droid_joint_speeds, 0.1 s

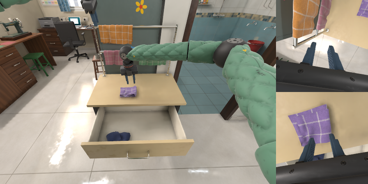R joints 97 18 -102 88 -86 85 -114, 820 53 902, 1 -9 -100, 6 -99 9, 36. L joints 117 38 -99 78 94 -86 -49, 956 262 1253, 36 1 -93, -93 -3 -36, 30. Torso joints 592. Base. Head 0 39. Camera 151 3 1362, 77 0 -64, 0 -100 0

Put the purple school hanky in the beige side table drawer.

[0.04, 0.22, -0.04, 0.17, 0.03, -0.22, -0.06, 0.63, 0.00, 0.00, 0.00, -0.01, 0.01, 0.00, -0.01, 0.73, -0.008, 0.000, 0.000, 0.00, 0.00, 0.00]
